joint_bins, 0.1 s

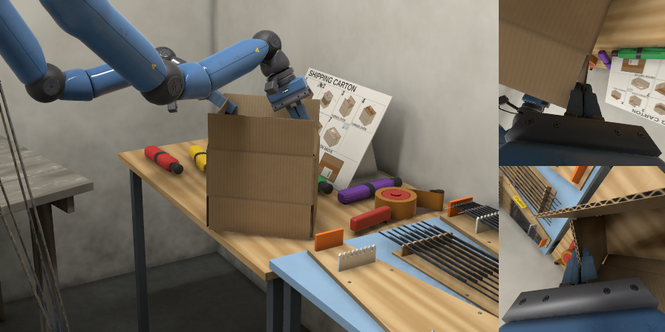R joints -5 38 64 -26 -91 -40, 700 -262 262, 22 -43 -88, -60 65 -47, 7. L joints -8 22 78 49 -63 -44, 666 -13 268, 45 -74 -50, 76 62 -22, 7. Torso joints 781. Base. Camera -557 -1566 821, 60 72 -34, 77 -64 0

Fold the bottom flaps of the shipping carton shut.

128 129 125 128 129 132 0 127 128 127 127 129 128 0 128 128 128 128
